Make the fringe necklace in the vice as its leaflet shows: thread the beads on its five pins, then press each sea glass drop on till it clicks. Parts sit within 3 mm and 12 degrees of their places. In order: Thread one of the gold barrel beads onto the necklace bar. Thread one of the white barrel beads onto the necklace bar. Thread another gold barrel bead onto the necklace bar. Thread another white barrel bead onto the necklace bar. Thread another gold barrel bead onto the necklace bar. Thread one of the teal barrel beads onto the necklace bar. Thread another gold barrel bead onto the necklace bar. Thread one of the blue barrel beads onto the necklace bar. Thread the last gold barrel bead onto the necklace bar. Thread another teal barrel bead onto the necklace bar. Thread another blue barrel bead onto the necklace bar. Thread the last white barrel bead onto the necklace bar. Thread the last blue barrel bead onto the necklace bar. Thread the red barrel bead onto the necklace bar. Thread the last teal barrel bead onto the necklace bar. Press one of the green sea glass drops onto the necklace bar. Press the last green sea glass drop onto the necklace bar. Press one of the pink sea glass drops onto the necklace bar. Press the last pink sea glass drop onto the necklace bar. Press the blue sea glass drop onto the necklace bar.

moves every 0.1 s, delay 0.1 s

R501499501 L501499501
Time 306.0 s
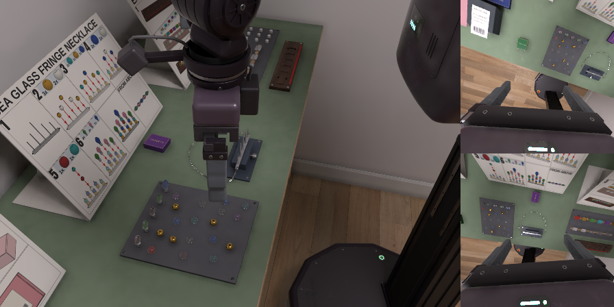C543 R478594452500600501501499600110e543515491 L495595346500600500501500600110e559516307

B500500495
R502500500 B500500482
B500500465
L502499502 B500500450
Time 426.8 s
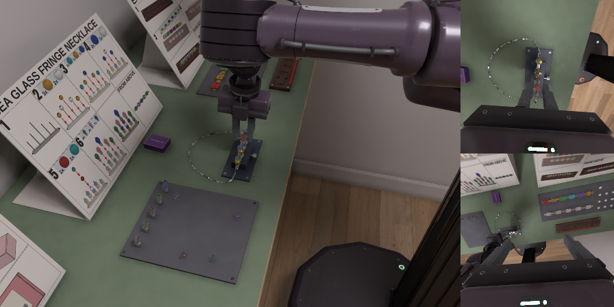C543 R501594496500600501535499594110e575514510 L507665440500600499597500474021e502562374

hold
hold
L500500499
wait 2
L501499499
hold
L501495499
L501488499
L499481491
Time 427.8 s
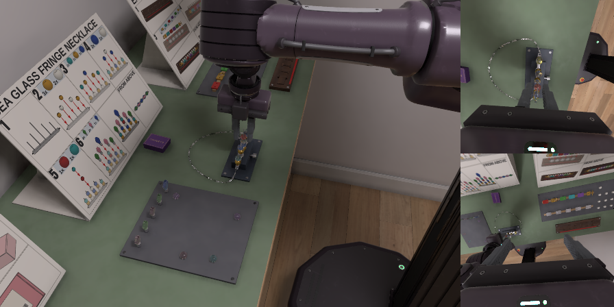C543 R501594496500600501535499594110e575514510 L507664439500600499597500474021e502561374

L496476476
L493480463
L491491452
L490500447
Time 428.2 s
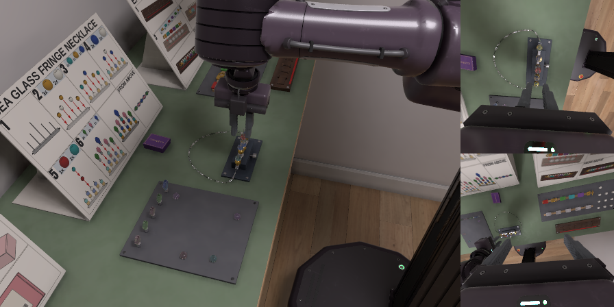C543 R501594496500600500535500594110e575514510 L504656428500600500597500474021e502556358

L490506447e507499454
L490510447e510498457
L490512449
L491514449
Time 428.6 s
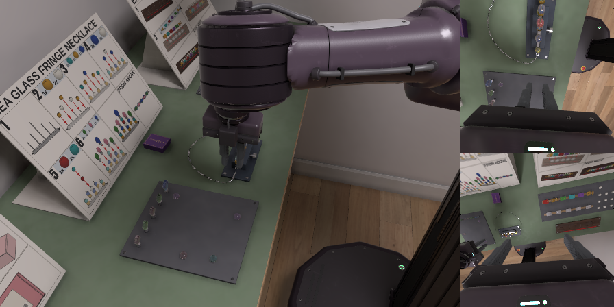C543 R500594495500600501535499594110e575513510 L499659404500600500597500474021e506556337

L491516449
L491517450
L491518451e521513466
L492518455
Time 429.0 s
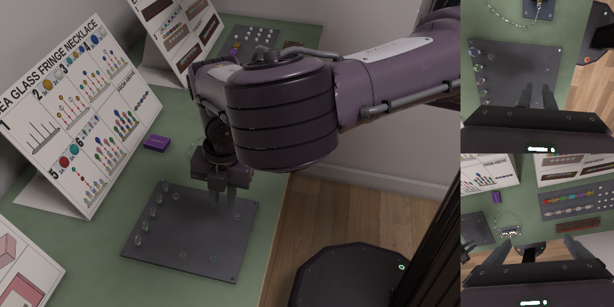C543 R501594495500600501535499594110e575514510 L495666382500600500596499474021e515560320

L493517462
L495513472
L497510483e507508493
L499506492e503507497
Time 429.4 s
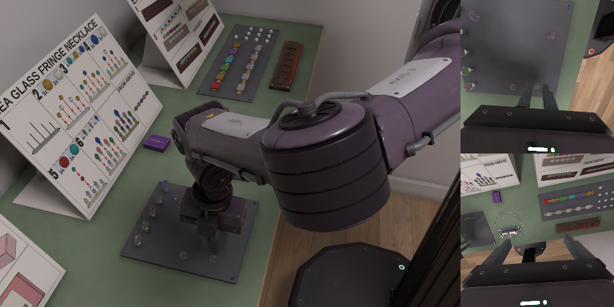C543 R500594495500600501535499594110e575514510 L491674367500600500596499474021e521564312

Le500504500
hold
hold
hold
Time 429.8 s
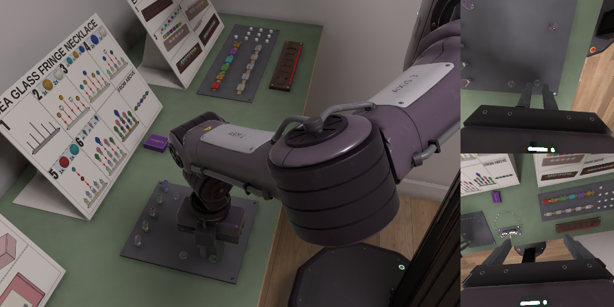C543 R500594495500600501535499594110e575514510 L491675365500600499597500474021e522565312

hold
hold
L502499502
hold
hold
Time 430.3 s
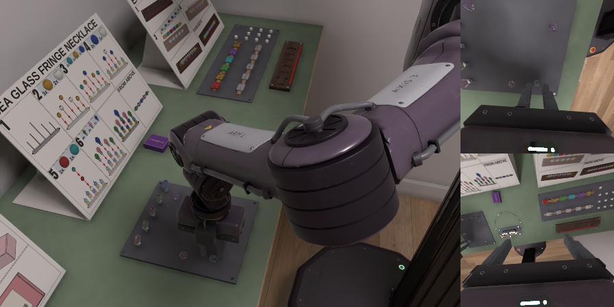C543 R500594495500600501535499594110e575514510 L491675366500600499597500474021e522565312

hold
L501507501
L501514501501500500500
L501512501
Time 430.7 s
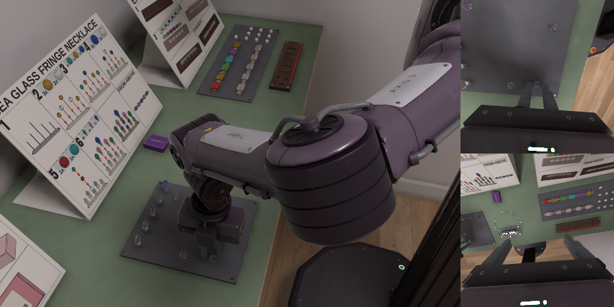C543 R501594495500600501535499594110e575514510 L491678366500600500597500474021e521566313

L501507501
L501503501500500501500
hold
hold
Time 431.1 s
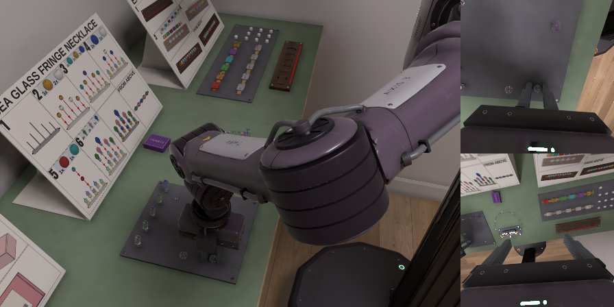C543 R500594495500600501535499594110e575514510 L491680366500600500597500474021e521567313

L501499500500500500479
hold
hold
hold
hold
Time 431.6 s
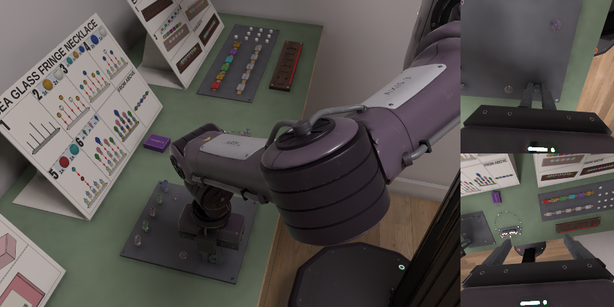C543 R500594495500600501535499594110e575514510 L491680366500600500597500474013e521567313

hold
L502499502
L503496507
L504493514
L506489526
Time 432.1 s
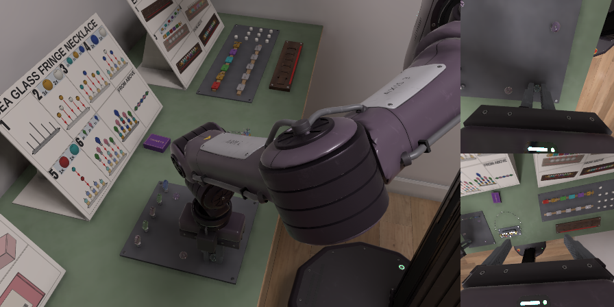C543 R500594495500600501535499594110e575514510 L492679368500600500597500474013e520567314

L509485537
L510482544e480496527
L511481547e478495534
L511480548
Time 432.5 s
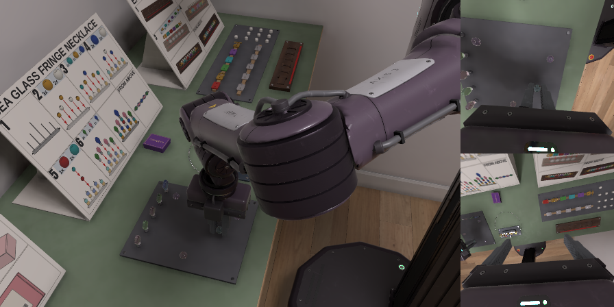C543 R500594495500600501535499594110e575514510 L495673385500600500597500474013e512565325

L511481547
L511481547
L511482547
L511482547e487496543
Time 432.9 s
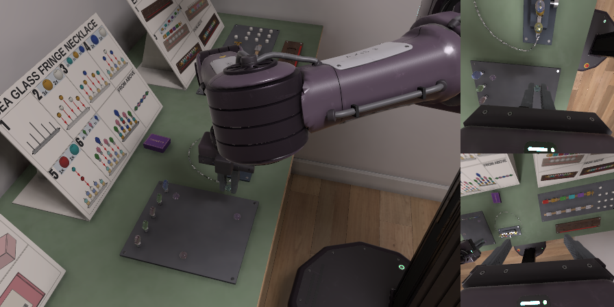C543 R500594495500600501535499594110e575514510 L500665406500600500597500474013e505564341

L511482547e489493545
L510482547e492492545
L511484545e496487546
L510487540e499482543
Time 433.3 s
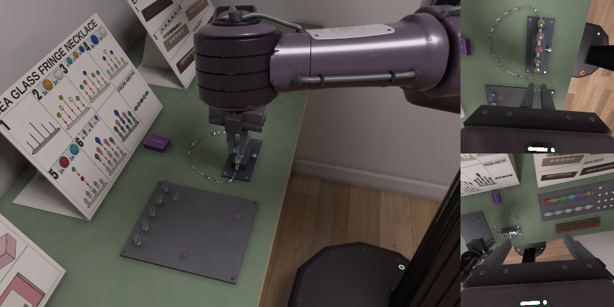C543 R500594496500600501535499594110e575514510 L504657427500600500597500474013e502560361

L508490532e502484537
L506494521e503491526
L504498512
L502500505
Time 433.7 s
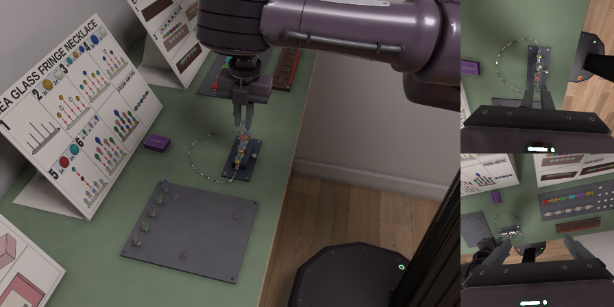C543 R501594496500600500535500594110e575514510 L507654439500600500597500474013e502555372

hold
hold
hold
hold
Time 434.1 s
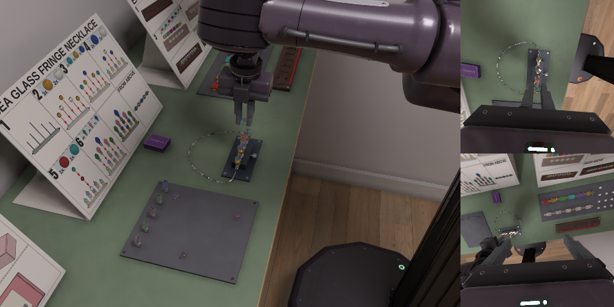C543 R501594496500600501535499594110e575514510 L507654440500600500597500474013e502555373

hold
L500499498
L500500497
hold
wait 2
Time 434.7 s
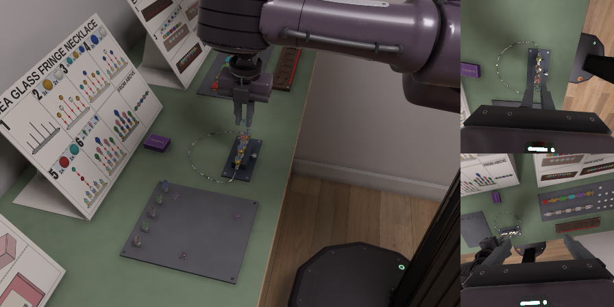C543 R501594496500600501535499594110e575514510 L507654440500600500597500474013e502555372

L501503500
L501506500
L501507499
L501507499
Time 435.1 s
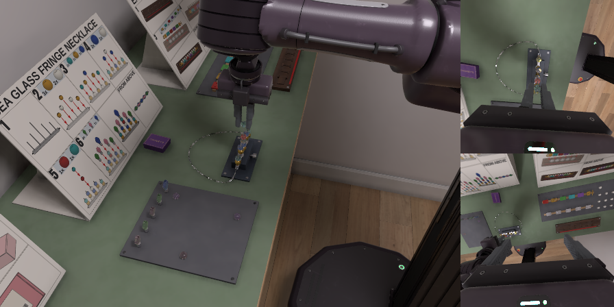C543 R501594496500600501535499594110e575514510 L507657440500600500597500474013e502557373

L501509499
L501510499
L500510499
L500508499500500500510
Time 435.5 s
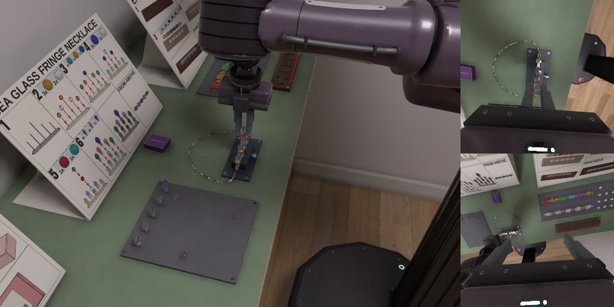C543 R501594496500600501535499594110e575514510 L507661440500600500597500474013e502559373

L501504499500500501508
hold
hold
hold
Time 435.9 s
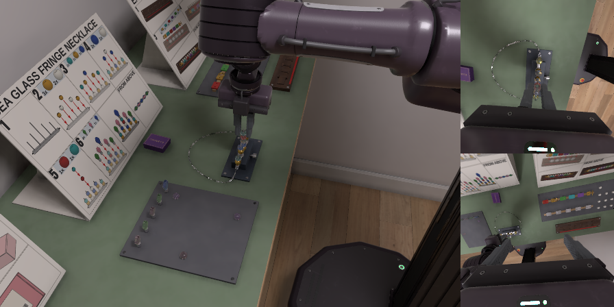C543 R501594496500600501535499594110e575514510 L507662440499600500597501474023e502560374

hold
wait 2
L500492499
L498484497
L491478490
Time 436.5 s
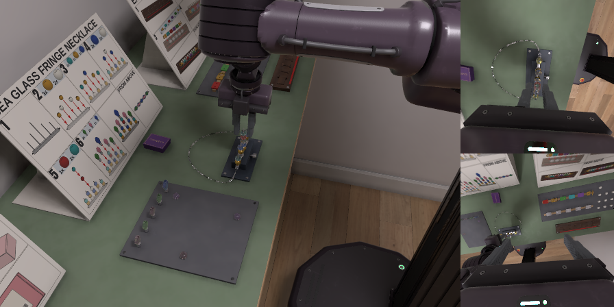C543 R501594496500600500535499594110e575514510 L507660440499600500597501474021e502558372

L481476483
L470485474e500487478
L463497468
L461506466
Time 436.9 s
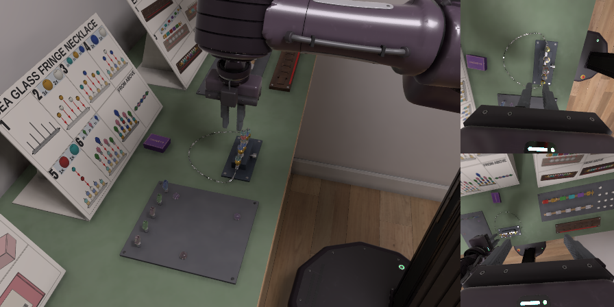C543 R501594496500600500535500594110e575514510 L496652431499600500597501474021e502553362

L462512466
L462516467
L463517468
L464519468e500506494
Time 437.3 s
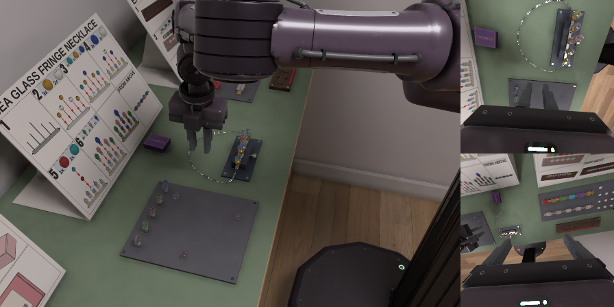C543 R500594495500600501535499594110e575514510 L479658417500600500597500474021e502556353

L466520470e500508501
L470519474
L477518479
L485512486
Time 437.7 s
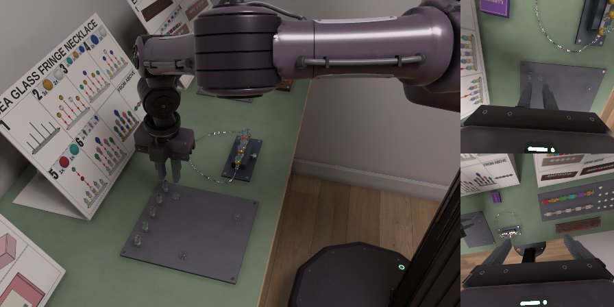C543 R500594495500600501535499594110e575514510 L464667404500600500597500474021e502560352

L493508493
L498504497
hold
L501499500
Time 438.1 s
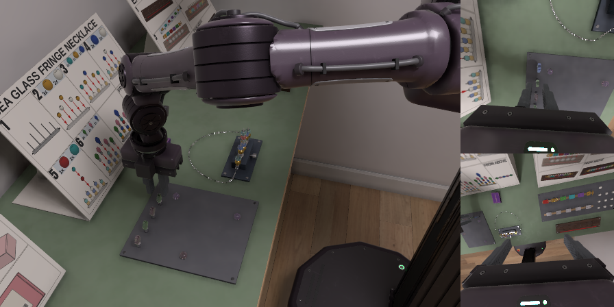C543 R501594495500600501535499594110e575514510 L461671401500600500597500474021e502561352

hold
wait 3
L502499501
hold
hold
